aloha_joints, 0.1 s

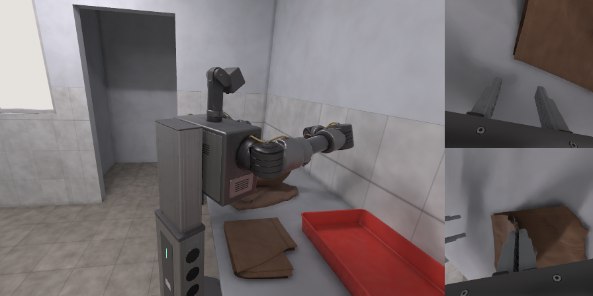R joints 98 14 -106 74 -47 14 -24, 656 -18 154, 18 47 -86, 7 -88 -47, 3. L joints 91 31 -111 59 -53 37 40, 657 248 83, 2 -53 -85, -100 -3 0, 50. Torso joints 714. Base. Camera -460 -658 638, 62 73 -30, 77 -64 4
[1.586, 0.545, -1.931, 1.038, -0.918, 0.642, 0.694, 0.45, 1.704, 0.242, -1.855, 1.294, -0.825, 0.247, -0.427, 0.03, 0.714, 0.000, 0.000, 0.000]

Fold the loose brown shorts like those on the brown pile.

[1.586, 0.545, -1.931, 1.038, -0.918, 0.642, 0.694, 0.45, 1.652, 0.283, -1.876, 1.291, -0.788, 0.235, -0.478, 0.00, 0.714, 0.000, 0.000, 0.000]
